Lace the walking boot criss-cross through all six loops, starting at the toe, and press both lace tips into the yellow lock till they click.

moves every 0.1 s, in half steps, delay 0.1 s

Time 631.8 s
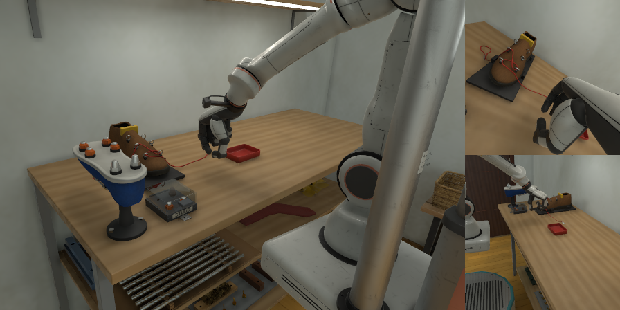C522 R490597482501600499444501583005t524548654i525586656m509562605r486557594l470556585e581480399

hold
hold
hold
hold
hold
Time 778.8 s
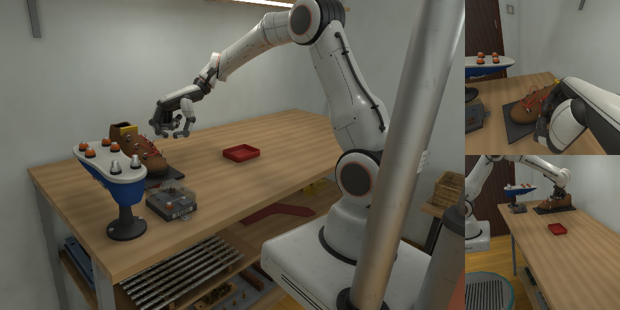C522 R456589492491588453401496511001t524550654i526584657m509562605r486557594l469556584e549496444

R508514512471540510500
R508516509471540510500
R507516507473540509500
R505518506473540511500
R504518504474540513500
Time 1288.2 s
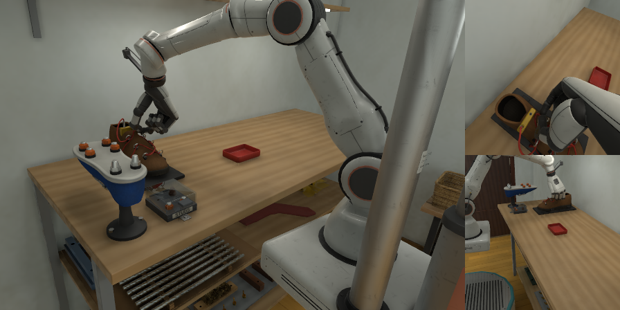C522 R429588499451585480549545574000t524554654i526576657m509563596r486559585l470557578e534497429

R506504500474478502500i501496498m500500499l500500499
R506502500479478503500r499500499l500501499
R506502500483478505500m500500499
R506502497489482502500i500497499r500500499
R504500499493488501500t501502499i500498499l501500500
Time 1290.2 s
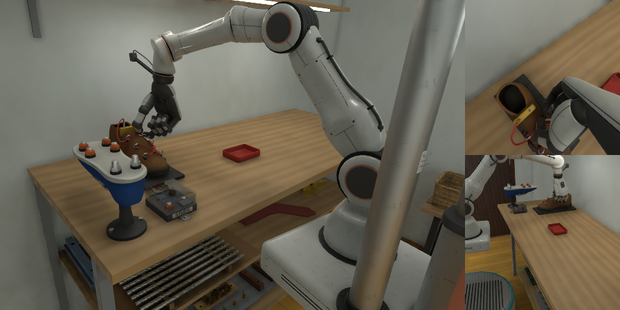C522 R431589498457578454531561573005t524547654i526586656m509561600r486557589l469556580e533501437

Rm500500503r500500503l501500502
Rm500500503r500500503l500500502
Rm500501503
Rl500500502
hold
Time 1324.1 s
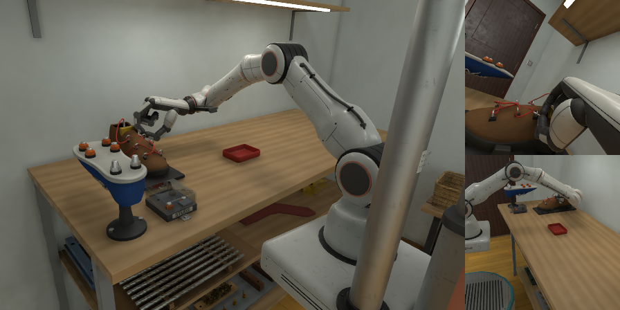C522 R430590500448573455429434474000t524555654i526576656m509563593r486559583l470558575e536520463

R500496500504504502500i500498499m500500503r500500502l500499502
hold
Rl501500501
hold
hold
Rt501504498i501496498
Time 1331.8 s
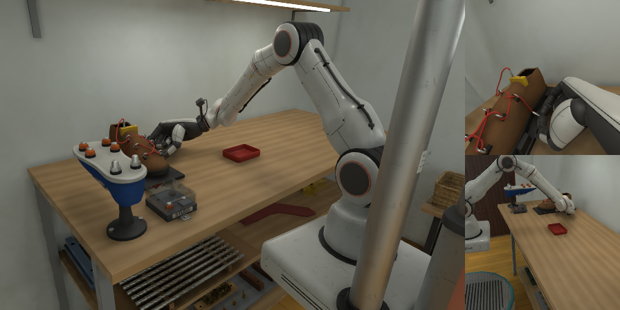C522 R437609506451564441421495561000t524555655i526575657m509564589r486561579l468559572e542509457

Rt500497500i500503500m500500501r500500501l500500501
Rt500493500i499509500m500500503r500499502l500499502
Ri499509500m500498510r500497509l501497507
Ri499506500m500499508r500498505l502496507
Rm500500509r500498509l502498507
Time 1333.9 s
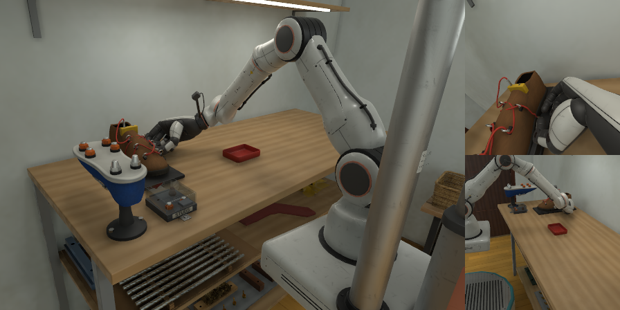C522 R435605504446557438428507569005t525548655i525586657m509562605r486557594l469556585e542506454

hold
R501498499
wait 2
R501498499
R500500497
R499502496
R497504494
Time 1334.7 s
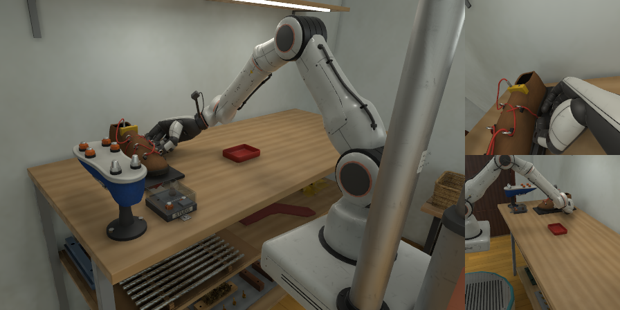C522 R435605503446557438428508569005t525548655i525586657m509562605r486557594l469556585e542506453

R496502493
R497502494501498499500
R499502496
R499500496
hold
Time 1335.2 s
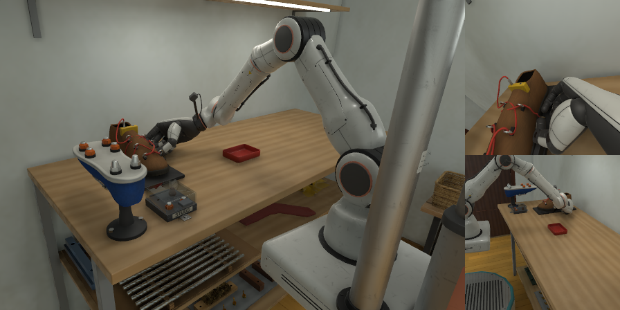C522 R434606502447558438428508569005t525548655i525586657m509562605r486557594l469556585e541507453

hold
hold
Rt499505500i500495500
hold
Ri501495500
Rt500503500i501494500
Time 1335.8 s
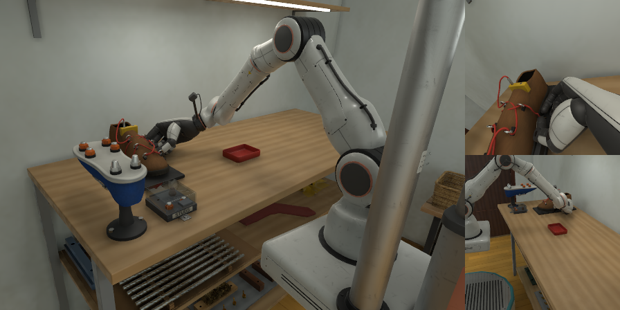C522 R434606502447558438428508569000t524552655i525583657m509562605r486557594l469556585e541507453

Rt500503500
Rt500503500i500494499
Rt500504500i501493499
Rt500504500i501494499
Rt500500499i500498499
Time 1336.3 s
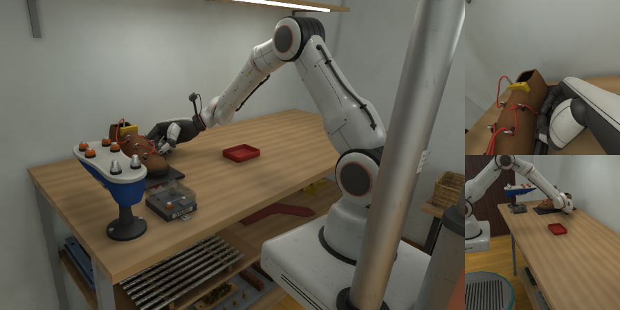C522 R434606502447558438428508569000t524556655i526578658m509562605r486557594l469556585e541507453

Rt500502498i500496497m500500499r500500499l501500499
Rt501503497i501495496m500500495r500500496l501501496
Ri501495498
Rt500503499i500497499m500500495r500500496l501500496
Rm500500496r500501496l500500497
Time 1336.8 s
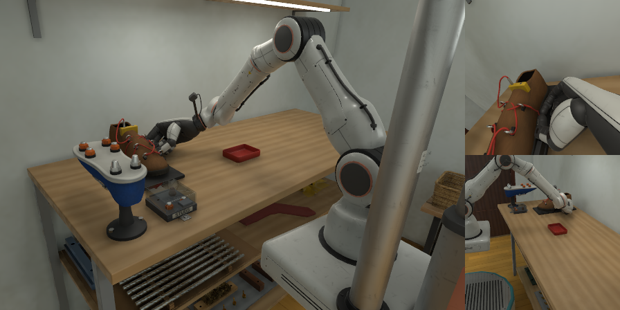C522 R434606502447558438428508569000t524556654i526576657m509562600r486557590l470557581e541506453

R501498499t501504499i501496498m500500496l500501497
R503498500t501505498i501495498m500500496r500501496l500501497
R504494502m500500496r500501496l500501497
R506490503t500503498i500496498m500501498
R507488505t500503499r499501499l501500500
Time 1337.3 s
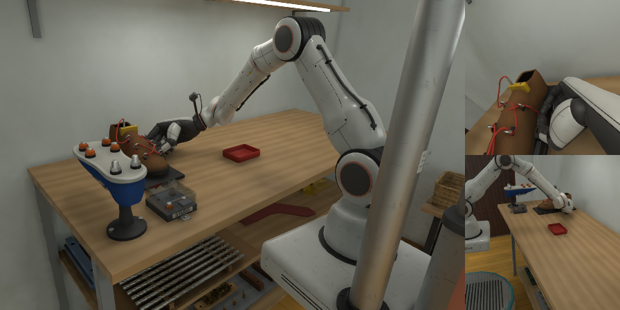C522 R434605502447558438428508569000t525557654i526575657m509562594r486558584l469558576e542506453

R510488508m500500501
R510488508m500500501
R507492505t501503499i501496498m500501500r500501499l500500499
R504496502t501504498m500501498r500501498l500501498
Ri501495497m500501497r500501497l500501498
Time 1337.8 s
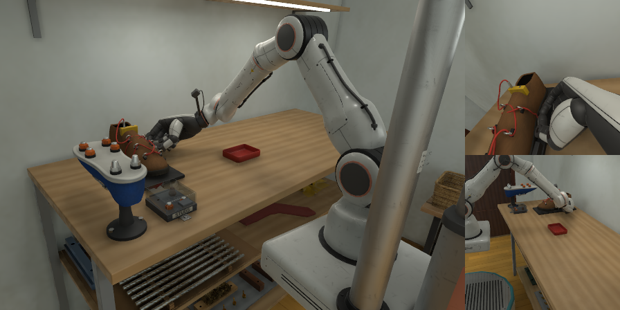C522 R436603504447558438428508569000t525557654i527575657m509563593r486559583l469558575e543506453

Rt501505498i501495497m500501497r500501497l500501498
Rt500503499i500496498m500501496r500501497l500501497
Rt500501499i500499499m500500499r500501500l501500500
Rt500499500i500501500m500499502r500500502l501499502
Rt500495500i500506500m500497505r500500505l502497504
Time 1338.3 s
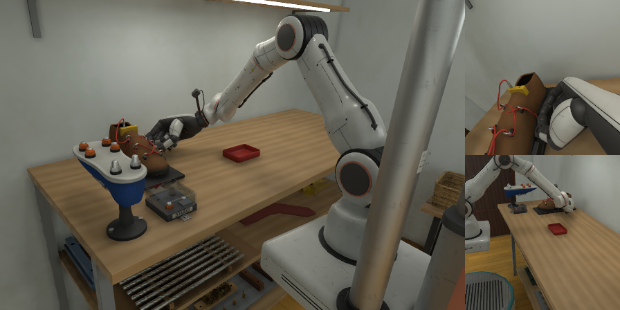C522 R436603504447558438428508569000t525557654i526575657m509564589r486560580l469559573e543506453

Rt500490501i499511500m500498511r500495507l500499506
Rt500489500i498512500m500499507r500499507l501498509
Rt500493500m500500509r500499504
Rm500500503r500500503l501498504
Rm500500503r500500503l500500502
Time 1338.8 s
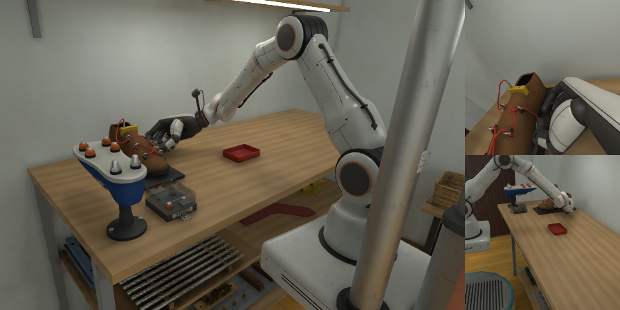C522 R436603504447558438428508569008t524545654i525589657m509561602r486558589l470556583e543506453

Rm499501503r500500503
Rr500500503
Rt500501500i500499500
Rm500500501
hold
hold
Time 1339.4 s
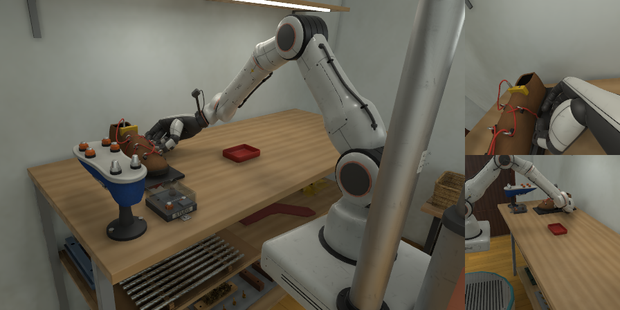C522 R436603504447558438428508569008t525546654i525589657m509561605r486557594l470556585e543506453

R501498499500502500500t500504500i501496500
R502502496t500501500i500498499m500500499r500500499l501500499
R499504493500504500500m500501500r499500500l501500500
R496508493501506499500i500499500
R496506493t500502499i500497499m500500498r500500498l500500498
R496506493501502499500t500499500i500501500m500500501r500500501l500499500
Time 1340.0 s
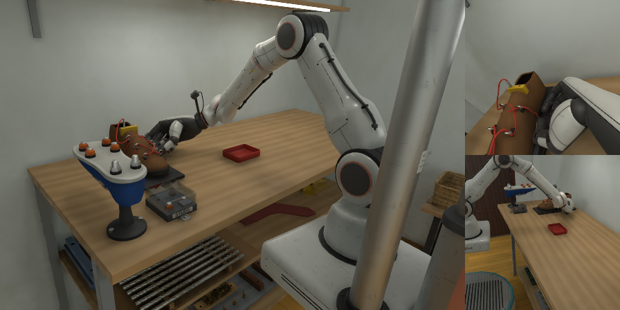C522 R435605503446559440430508571006t524547654i525587657m509562605r485557593l470556585e542505452

R496506493t500502499i500499499m500500499r500500499l500500499
R496504493500502500500t500501501i500499501m500500501r500500501l500500501
Rt500501500i500499500
R499500496t500503499i500498499m500500497r500501497l501501497
Rt500503499i500497499m500500495r500500496
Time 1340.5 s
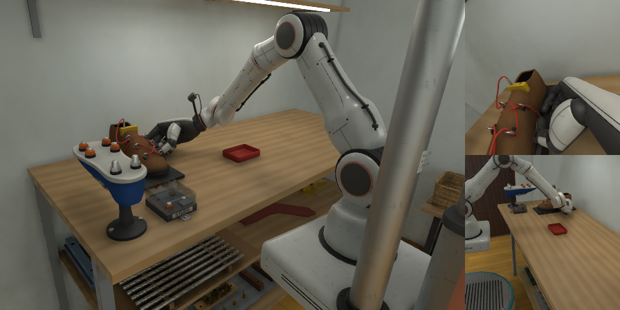C522 R434606502445559441431508572003t525549654i525585656m509561604r486557593l469556584e542505451

Rr500500496l501501496
Rm500500495r500500496l501501497
Rt499502500i500498499m500500496r500501496l501501497
Rt499503500i500497499m500500496r500501496l500501497
Rt500503499i501496499m500500496r500501496l500501497
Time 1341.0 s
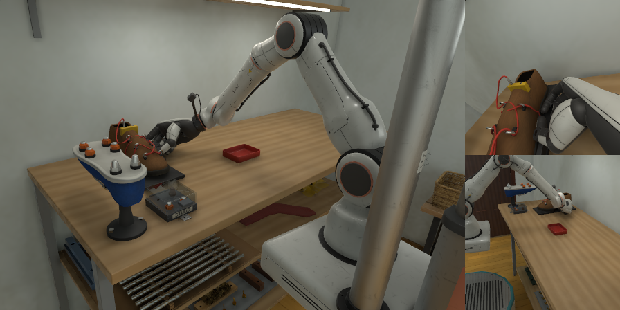C522 R434606502445559441431509572000t526552653i526582655m509562596r486558586l470558578e542505451

Rt500503499m500500496r500501496l500501497
Rt499503499i500497499m500501496r500501496l500501497
Rt499501500i500499500r499501497
Rt500499501i500501501m500501500r499501500
Rt500499501i500501501m500500502r500501502l501499502
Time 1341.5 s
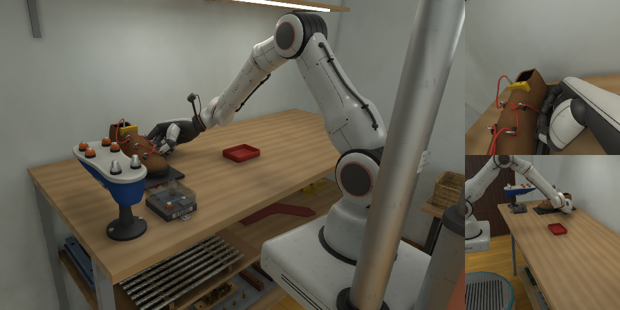C522 R434607502445559441431508572000t525556653i526578655m509563591r486559581l469559573e542505451

Rm500500504r500500503l501498503
R503498500r500500503
R503496500m500500503
R504494502i500499500r500500501l501500501
R506492503t500501500
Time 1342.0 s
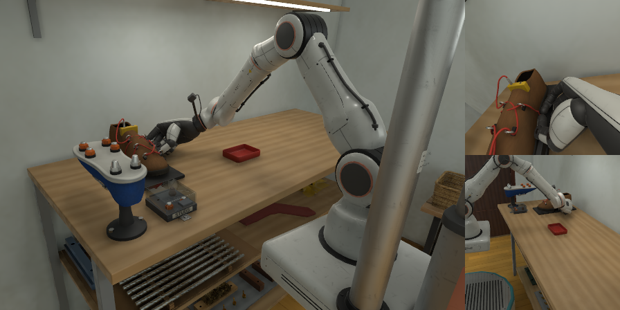C522 R434606502445559441431508572000t525555653i526579655m509562595r486559584l469557576e542505451

R507492505t500502500i500498500m500500499r500500499l501500500
R507492505t500500501i500500501m499499510r500498509l500498508
R507490505t499503501i500497501
R507492505i500496501
R507494502t500500501i500499500m500501502
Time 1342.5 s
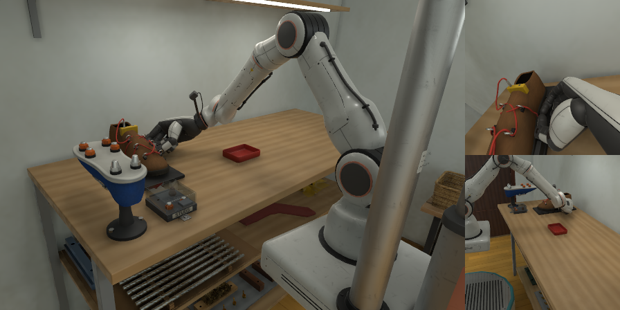C522 R435604503445559441431508572000t524557654i526577657m509561605r486557593l470555584e543504451

R506496500t500502499i500497498m500501499r500500499l501500499
Rt501505498i501495497m500500496r500500496l501501496
Rt501506497i501494497m500500495r500500496
Rt500501499i500498499m500500495r500500496l501501496
R501498499500500497500i500499500m500500498l501500498
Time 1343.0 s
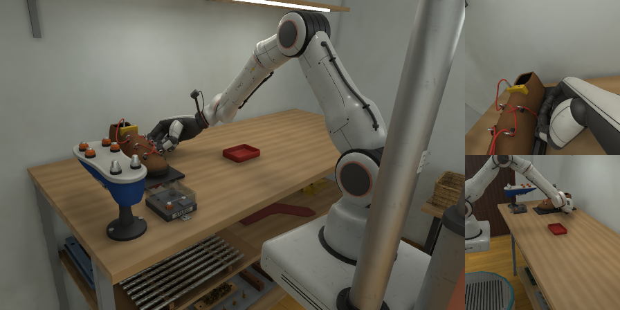C522 R436604504445559441431508572000t524558654i527575656m509562601r486557590l470556581e543504451

R501500499500500494500t500496500i500504500m499500502r500500501l501500501
R499500499499500490500t500491501i499510501m499500503r500500503l500500502
R499502499499500482500t500490501i499511500m499500503l500500502
R499502499501502477500t500493500m500500503r500500503l500500503
R497500500500502476500m500500503r500500503
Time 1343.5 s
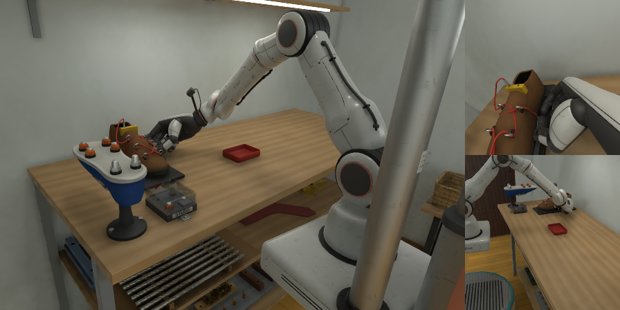C522 R436605503451564441433516572004t524549655i526586656m508562603r486557591l470556582e542503449

R497502500501502477500l500499502
R497500500501500483500
R501498499500500492500
R503498500502500496500
Ri499500500
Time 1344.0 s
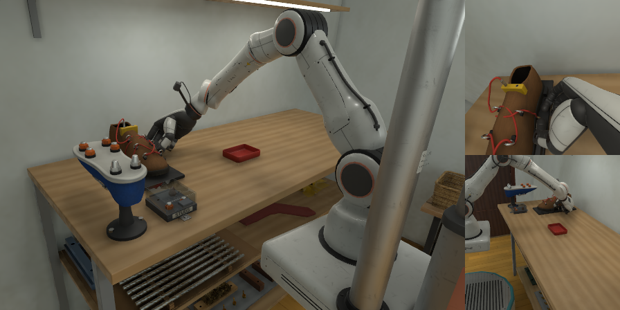C522 R436606504461571441437526573006t524547654i526587656m508561605r486557594l470555585e541503448

R501498499m501500501
hold
hold
R501498499t500503499i500498499m500501498r500500498l500501499
R500500497t500501500i500499500m500501500r499500500l501500500
R499502496
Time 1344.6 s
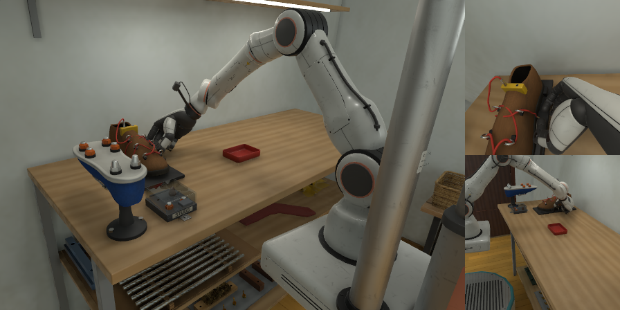C522 R435606504461571442437526573005t524548654i525587656m509562604r486557593l470556584e541503448

R500504494t500502499i500498499m500500498r500501498l500500498
R500506494i501497499m500499495r500500496l501500496
R497504494r500500496
R497504494t500498501i500502501m499500503r500500503l500500502
R500502494t501500500i499500500m499501503r500500503l500500502
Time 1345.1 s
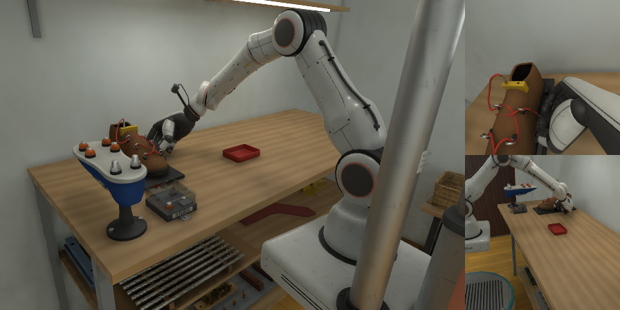C522 R434608502461571442437526573002t524550653i526585656m509561601r486557591l470555582e540503448

R502502496t501502500i500498499m500501498r500501497l500501498
Rt500502500m500500495r500500496l501501496
Rm500500495r500500496l501501496
Ri500499500m500500496r500501496l501501497
Rt499497503i499502502m500500507r500500503l500498504
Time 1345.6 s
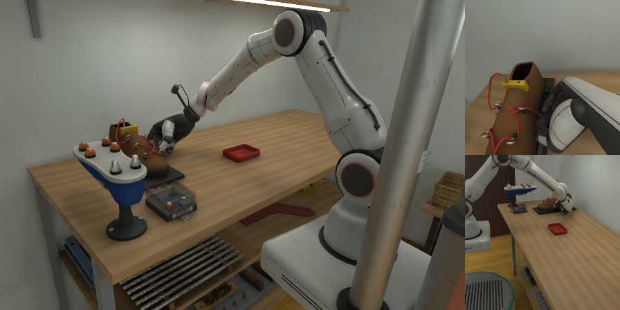C522 R435608502461571441437526573000t525552652i526583655m509562597r486558587l470557578e540503448

Rt499496503r500498505l501498504
Rt499502502i500497501r500500506l500499506
Rt500503501
Rt501504501i501495500
Rt501503501i501495500
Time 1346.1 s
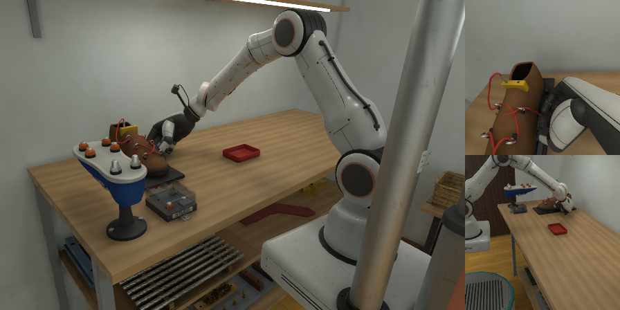C522 R435609502461571441437526573000t523554654i526581657m509561605r486557593l470555585e540503448

Ri501495500
Rt501502501i500494500
Rt501503501
R499500496t501500500i500498499
Rt501502498i501496496m500500498r500500498l500501498
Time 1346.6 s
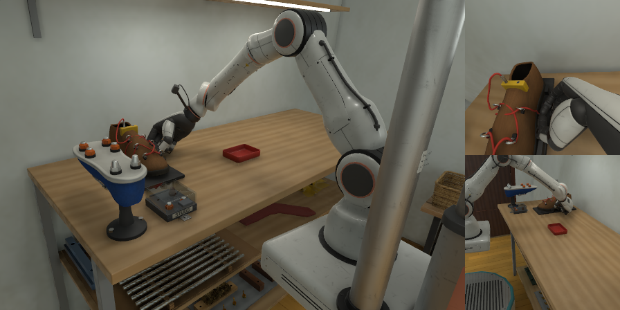C522 R435608502461571442437526573000t523556655i526577658m509562605r486557593l470555585e540503448

Rt501504497i501494495m500500495r500500496l501501496
Rt502504498i501495497r500500496
Rm500500495r500500496l501501496
Rm500500496r500500496l501501496
Rm500500496r499500496
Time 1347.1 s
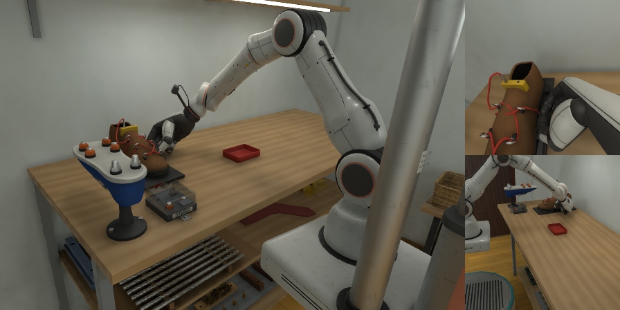C522 R435609502461571441437526573000t524556654i526576657m509562598r486557587l470557579e540503448

Rm500500496r499501496l500501497
Rm500500496r500501496l500501497
Rt501504499m500500496r500501496l500501497
R500496497m500501496r500501497l500501497
R500494497
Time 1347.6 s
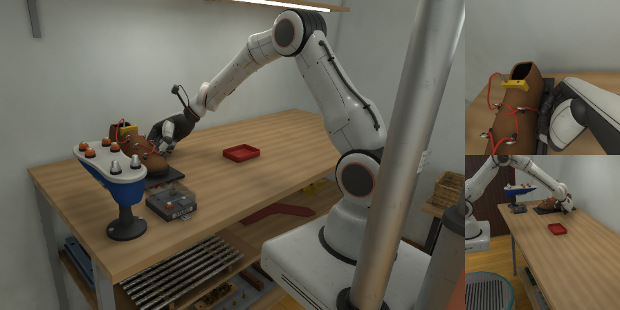C522 R435609502461571441437526573000t524556654i526576657m509562591r486558581l469559574e540503448

R500492497m500502498r499502498l500501498
R500490497
R500490497
hold
R500492497
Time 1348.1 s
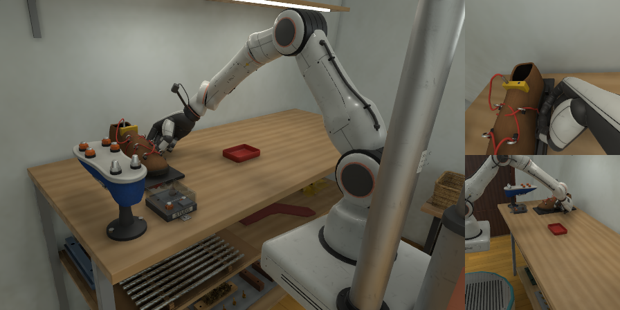C522 R435607502461571442437526573000t524556654i526576657m509564589r485560580l469560572e540503448

hold
hold
Rr500501499
Rt501505498
hold
